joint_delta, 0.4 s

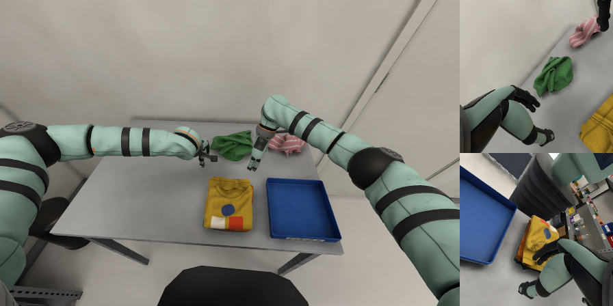R joints 72 24 -59 58 133 -113 -74, 512 -59 131, 21 1 -98, -87 46 -18, 45, tips 12 10 105, 18 68 105, 4 68 105. L joints 74 53 -84 108 62 -76 105, 514 137 131, 0 0 -100, -100 4 0, 45, tips 13 -10 105, 17 -68 105, 3 -68 105. Torso joints 301. Base. Camera 111 7 628, 66 6 -75, 8 -100 -1

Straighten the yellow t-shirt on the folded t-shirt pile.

R500493489512520477507489t500505500i500494500m500494500 L496493498530500469537489t500495500i500506500m500506500 B500500500
